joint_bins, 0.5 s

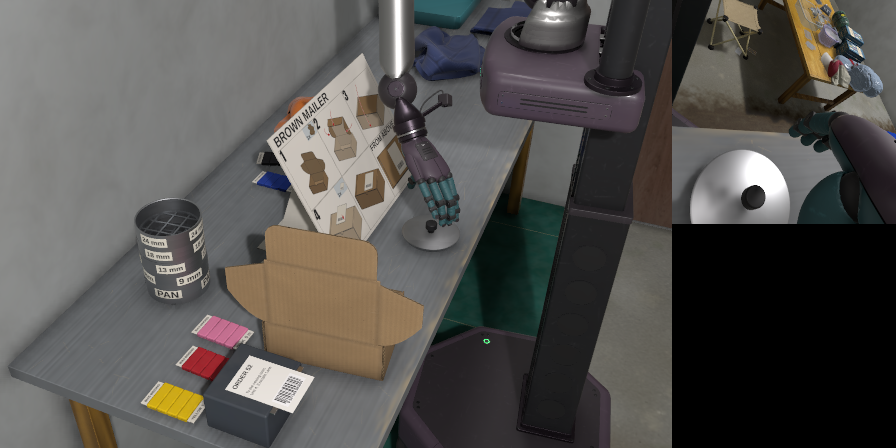R joints 23 78 25 121 -21 18 -127, 218 94 82, 0 0 -100, -75 66 0, 96, tips 15 -23 117, 21 114 119, 4 115 120, -13 115 117, -28 112 96. Torso joints 901. Base. Camera 35 1350 956, 24 -77 -59, -96 -29 -1

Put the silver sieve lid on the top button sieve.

125 151 122 109 122 124 125 219 128 136 131 128 113 130 128 113 129 128 113 129 128 120 133 128 128 128 128
